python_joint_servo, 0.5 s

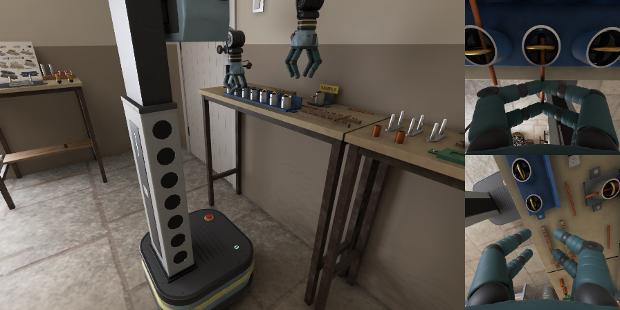R joints 116 50 -126 125 -84 68 -92, 384 -174 961, 0 1 -100, 94 -33 -1, 32, tips 19 -24 131, 19 24 131, -19 24 131, -19 -24 131. L joints 85 48 -115 129 -112 70 -5, 323 141 853, 0 0 -100, -1 -100 0, 0, tips 19 6 109, 19 -6 109, -19 -6 109, -19 6 109. Torso joints 730. Base. Camera -314 -755 1063, 51 74 -43, 82 -57 -1
right.servo_j([2.033, 0.864, -2.191, 2.175, -1.459, 1.190, -1.610])
right.gripper.move(0.032)
right.move_thumb(0.019, -0.024, 0.131)
right.move_index(0.019, 0.024, 0.131)
right.move_middle(-0.019, 0.024, 0.131)
right.move_ring(-0.019, -0.024, 0.131)
left.servo_j([1.478, 0.832, -2.007, 2.244, -1.958, 1.223, -0.081])
left.gripper.move(0.000)
left.move_thumb(0.019, 0.006, 0.109)
left.move_index(0.019, -0.006, 0.109)
left.move_middle(-0.019, -0.006, 0.109)
left.move_ring(-0.019, 0.006, 0.109)
torso.move(0.730)
base.move(0.000, 0.000, 0.000)

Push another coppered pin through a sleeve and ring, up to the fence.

right.servo_j([2.031, 0.862, -2.191, 2.170, -1.458, 1.190, -1.614])
right.move_index(0.019, 0.023, 0.131)
right.move_middle(-0.019, 0.024, 0.130)
left.servo_j([1.479, 0.822, -1.996, 2.206, -1.937, 1.219, -0.113])
left.move_thumb(0.019, -0.004, 0.101)
left.move_index(0.019, 0.007, 0.099)
left.move_middle(-0.019, 0.007, 0.097)
left.move_ring(-0.019, -0.006, 0.100)
